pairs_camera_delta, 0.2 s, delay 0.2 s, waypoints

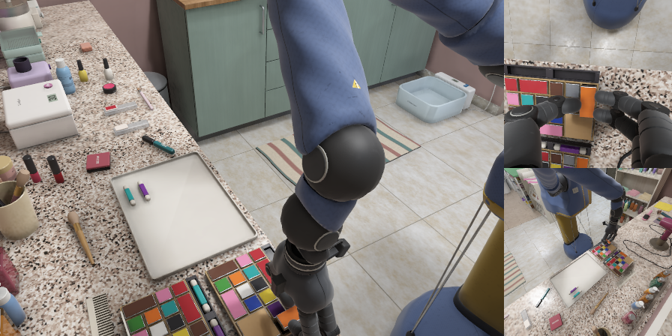R 73 249 694, 0 70 71, 49 62 -61, 18, tips 0 -22 159, 15 19 160, -15 19 160. Base. Camera 667, 0 -77 -64

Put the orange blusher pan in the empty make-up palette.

position x=-2 y=+9 z=+4 rotation rx=+0.0 ry=+0.5 rz=+1.0 grip=-15 thumb thumb_x=+0 thumb_y=+7 thumb_z=-3 index index_x=+0 index_y=-5 index_z=-2 middle middle_x=+0 middle_y=-5 middle_z=-2 | base forward=+0 left=+1 turn_left=+0.0
